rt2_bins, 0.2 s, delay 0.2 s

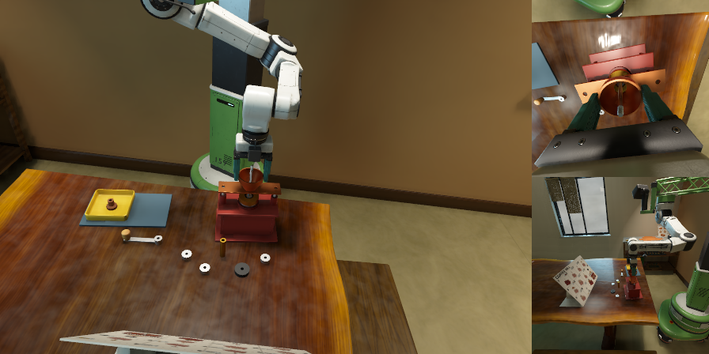R 446 395 206, 0 1 -100, -56 83 0, 72. Base. Camera 1128 752 800, -72 -33 -61, -49 87 11

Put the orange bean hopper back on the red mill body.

0 128 128 127 128 128 128 85 128 128 128
